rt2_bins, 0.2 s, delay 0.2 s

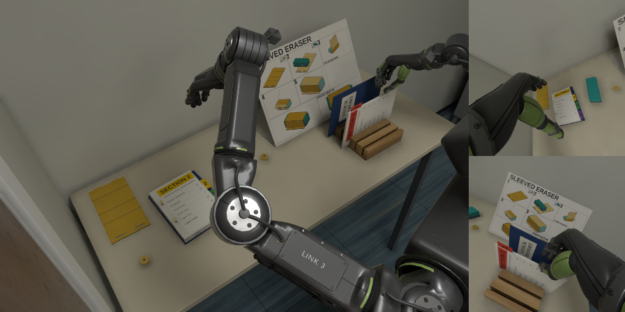R 413 -439 998, 25 28 -93, 96 -20 19, 12, tips 15 33 124, 21 61 125, 4 60 125, -12 62 121, -27 63 109. L 572 92 1179, 0 0 -100, -100 0 0, 96, tips 15 12 123, 21 -106 124, 4 -106 125, -13 -107 122, -28 -104 102. Base. Camera 43 564 1748, 51 -48 -72, -74 -67 -7

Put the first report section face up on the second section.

0 127 128 118 128 128 128 222 128 128 128 128 128 128 128 128 128 128 128 128 128 128 128 128 128 128 128 128 128 0 128 128 128 128 128 128 128 128 128 128 128 128 128 128 128 128 128 128
